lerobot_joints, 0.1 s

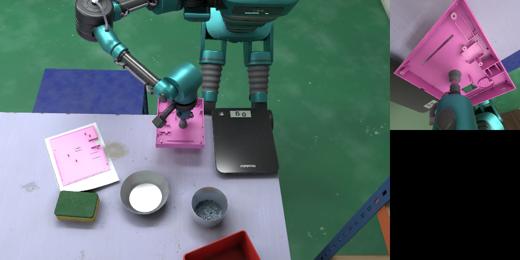R joints 136 58 -110 108 -87 79 -104, 416 -208 793, 0 0 -100, -46 -89 0, 0. Torso joints 293. Camera 1061 -220 1672, -58 4 -81, 1 100 4
{"j1.pos": 136.2, "j2.pos": 58.0, "j3.pos": -109.7, "j4.pos": 108.1, "j5.pos": -86.6, "j6.pos": 79.5, "j7.pos": -103.8, "grip.pos": 0, "t1.pos": 292.6}

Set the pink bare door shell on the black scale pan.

{"j1.pos": 135.0, "j2.pos": 50.9, "j3.pos": -108.0, "j4.pos": 105.8, "j5.pos": -85.8, "j6.pos": 79.2, "j7.pos": -99.5, "grip.pos": 0, "t1.pos": 292.6}
